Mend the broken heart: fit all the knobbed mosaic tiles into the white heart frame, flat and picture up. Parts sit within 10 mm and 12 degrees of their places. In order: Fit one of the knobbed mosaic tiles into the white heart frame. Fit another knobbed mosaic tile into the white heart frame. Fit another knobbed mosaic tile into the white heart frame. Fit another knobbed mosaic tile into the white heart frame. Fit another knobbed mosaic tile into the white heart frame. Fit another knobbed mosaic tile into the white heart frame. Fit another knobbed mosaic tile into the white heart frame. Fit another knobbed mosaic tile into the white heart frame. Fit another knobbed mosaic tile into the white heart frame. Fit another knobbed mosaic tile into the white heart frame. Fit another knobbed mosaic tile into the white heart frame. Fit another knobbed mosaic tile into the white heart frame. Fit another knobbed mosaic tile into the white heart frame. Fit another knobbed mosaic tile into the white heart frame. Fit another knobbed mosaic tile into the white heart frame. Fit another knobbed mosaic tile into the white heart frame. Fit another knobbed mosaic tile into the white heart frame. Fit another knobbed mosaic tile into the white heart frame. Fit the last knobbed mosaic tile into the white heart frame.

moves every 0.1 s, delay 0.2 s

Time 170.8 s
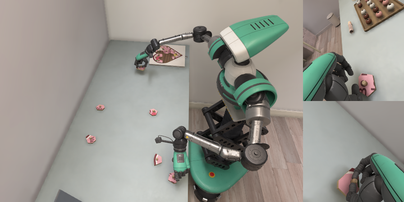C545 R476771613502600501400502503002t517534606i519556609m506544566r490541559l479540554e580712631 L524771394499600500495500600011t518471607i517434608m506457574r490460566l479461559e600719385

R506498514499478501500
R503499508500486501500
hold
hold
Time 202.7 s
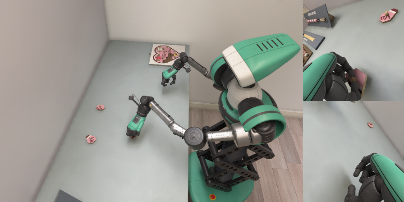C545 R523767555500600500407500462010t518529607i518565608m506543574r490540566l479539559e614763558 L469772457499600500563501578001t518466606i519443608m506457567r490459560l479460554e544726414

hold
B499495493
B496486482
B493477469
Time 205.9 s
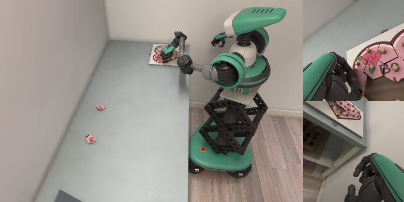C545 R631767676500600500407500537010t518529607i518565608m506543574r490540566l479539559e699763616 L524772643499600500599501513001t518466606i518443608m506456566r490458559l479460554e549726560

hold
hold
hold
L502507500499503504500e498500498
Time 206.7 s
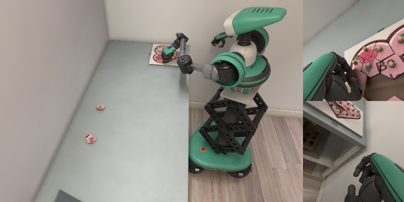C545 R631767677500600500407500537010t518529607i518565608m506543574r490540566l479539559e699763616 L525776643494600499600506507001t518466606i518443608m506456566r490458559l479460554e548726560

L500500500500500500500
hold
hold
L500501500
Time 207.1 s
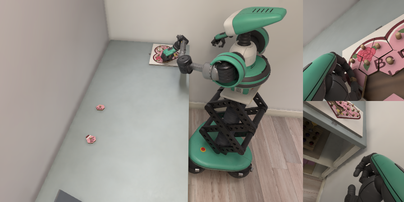C545 R631767677500600500407500537010t518529607i518565608m506543574r490540566l479539559e699763616 L525778643493600499600507506001t518466606i518443608m506456566r490458559l479460554e548726559

L500502500500499499500
L500503500e500495502
L500504500e499494501
L500504500e499498500
L500504499
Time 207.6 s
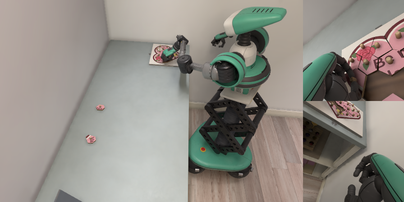C545 R631767677500600500407500537010t518529607i518565608m506543574r490540566l479539559e699763616 L525779643494600499600506507001t518466606i518443608m506456566r490458559l479460554e548725560

L500504500
L500503500
hold
hold
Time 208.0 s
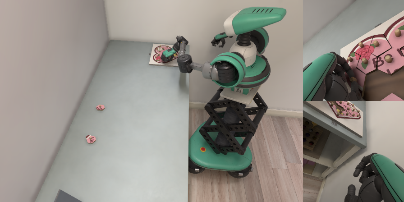C545 R631767677500600500407500537010t518529607i518565608m506543574r490540566l479539559e699763616 L525781643494600499600506507001t518466606i518443608m506456566r490458559l479460554e548725560

L500501500499500500500t500499500i500502499
Lt500501500i500501500
Li500499500
L500500499t500502500i500498500
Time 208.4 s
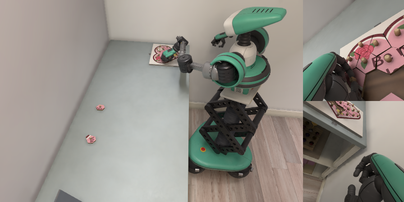C545 R631767677500600500407500537010t518529607i518565608m506543574r490540566l479539559e699763616 L525781643494600498600506507002t518466606i518443608m506456566r490458559l479460554e549725560

L500496499501500500500t500503501i500497500
L500490500t500503500i499497500e495492499
L500483500t500504500i499494500m500501503r500500502l500500502e495485500
L500479500t499502500m500501505r500500503l500500503e495485500
L501481500m500500506r500500504l500500503
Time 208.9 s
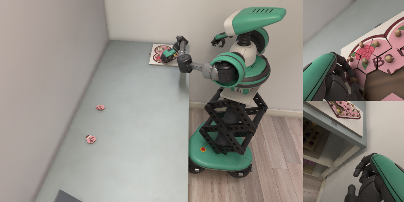C545 R631767677500600500407500537010t518529607i518565608m506543574r490540566l479539559e699763616 L525778643494600499600506507007t518470606i518439608m506456566r490458559l479460554e547722560

L501487500m500500505
L499492500l500500502
Lr499500502
hold
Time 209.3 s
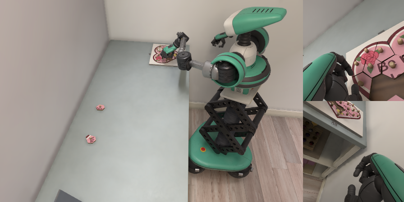C545 R631767677500600500407500537010t518529607i518565608m506543574r490540566l479539559e699763616 L525771643494600499600506507011t517471606i517435608m506457573r490459563l478460557e546719560

Ll500501501
L501499500r500501501
R500499500 L501498500
Re499505504 L500498500e496503500
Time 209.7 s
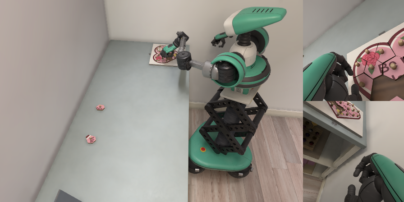C545 R631767677500600500407500537010t518529607i518565608m506543574r490540566l479539559e699763616 L525771643494600499600506507011t517471606i517435608m506457574r490459565l478461559e546719560

R500498500e498509507 Lr500500501e494507500
Re498513510 Le492510500
Re497514512 Le491510501
R500499499e497516513 Le490514501
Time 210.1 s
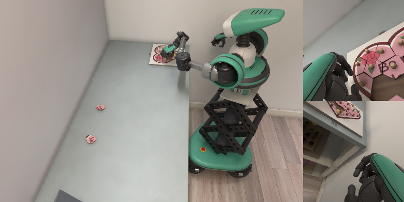C545 R631767677500600500407500537010t518529607i518565608m506543574r490540566l479539559e699766618 L525771643494600499600506507011t517471606i517435608m506457574r490460566l478461559e544721560

Re497516515 L501497500e490514502
Re496517516 Le490514502
R500499500e495517517 Le490514503
Re496516516 L500499500e491514503
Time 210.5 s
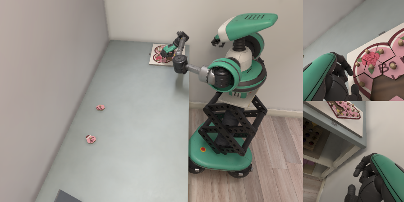C545 R631767677500600501407500537010t518529607i518565608m506543574r490540566l479539559e698772623 L525771643494600499600506507011t517471606i517435608m506457574r490459566l478461559e540726561

R500500500e496513515 L500500500e492513503
Re497511513 Le493511503
Re498508510 L500500500e495509502
R500500499 Le497506502
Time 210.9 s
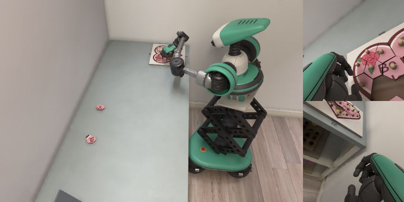C545 R631767677500600501407500537010t518529607i518565608m506543574r490540566l479539559e695780631 L525771643494600499600506507011t517471606i517435608m506457574r490459566l478461559e536733562

hold
hold
hold
hold
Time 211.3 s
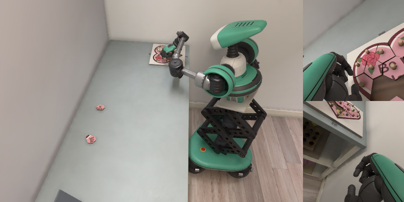C545 R631767677500600501407500537010t518529607i518565608m506543574r490540566l479539559e695781633 L525771643494600499600506507011t517471606i517435608m506457574r490459566l478461559e535735563

hold
hold
B499505503
R500500500 B497515509
B494526516
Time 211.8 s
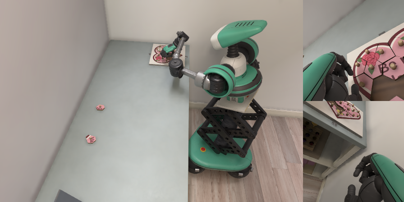C545 R631767677500600500407500537010t518529607i518565608m506543574r490540566l479539559e694781632 L525771643494600499600506507011t517471606i517435608m506457574r490459566l478461559e535735562

B491536522
B488545527
B487551530
B486555533
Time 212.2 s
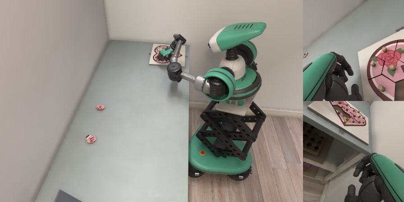C545 R621767667500600500405500533010t518529607i518565608m506543574r490540566l479539559e687781626 L517771629494600498599507512011t517471606i517435608m506457574r490459566l478461559e530735548

B485556534
B485555534
B487551531
B488546528
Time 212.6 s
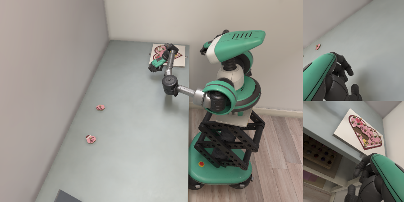C545 R600767641500600500403500523010t518529607i518565608m506543574r490540566l479539559e670781607 L500771593494600498597506522011t517471606i517435608m506457574r490459566l478461559e522735515

B490538523
B493529518
B496518512
B498508505
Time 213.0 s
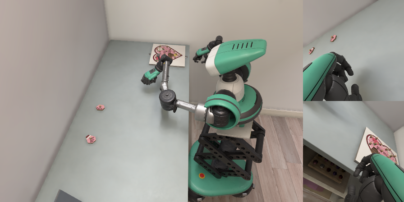C545 R584767615500600501401500514010t518529607i518565608m506543574r490540566l479539559e656781587 L488771558494600498595506530011t517471606i517435608m506457574r490459566l478461559e517735481

hold
hold
hold
hold
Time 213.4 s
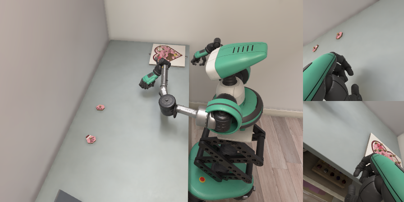C545 R582767612500600500401500513010t518529607i518565608m506543574r490540566l479539559e654781586 L487771554494600497595506532011t517471606i517435608m506457574r490459566l478461559e517735478

hold
hold
hold
L494499493500501500500e495495491
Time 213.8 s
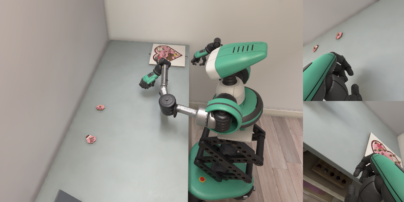C545 R581767612500600500401500513010t518529607i518565608m506543574r490540566l479539559e654781586 L487771553494600497595506532011t517471606i517435608m506457574r490459566l478461559e517735478

L487499483500502500500e490490480
L478499472500504500500e486485468
L471500464501505499500e485488458
L465500456501506499500e486495451
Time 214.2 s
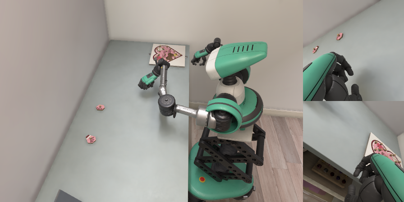C545 R582767612500600500401500513010t518529607i518565608m506543574r490540566l479539559e654781585 L483771549494600497595507530011t517471606i517435608m506457574r490459566l478461559e513731470

L462499452500507499500e490500448
L460499450500507499500e494500449
L460499450500506499500e498500451
L461499450500506499500e502505454
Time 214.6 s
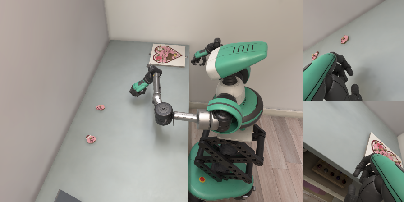C545 R581767612500600500401500513010t518529607i518565608m506543574r490540566l479539559e654781585 L470771532495600498597505522011t517471606i517435608m506457574r490459566l478461559e509730453

L461499451501507499500e504505458
L460500451500507500500e506502462
L460500450500506500500e507501467
L460499451500506500500e508499472
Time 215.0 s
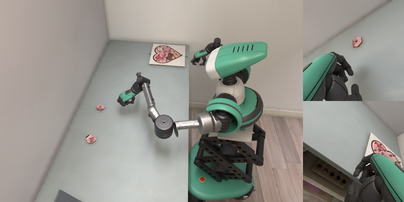C545 R582767612500600500401500513010t518529607i518565608m506543574r490540566l479539559e654781586 L450771508497600499599503510011t517471606i517435608m506457574r490459566l478461559e510731429

L461499450500507499500
L461499450501507499500
L461500451501507500500
L461500451500507500500
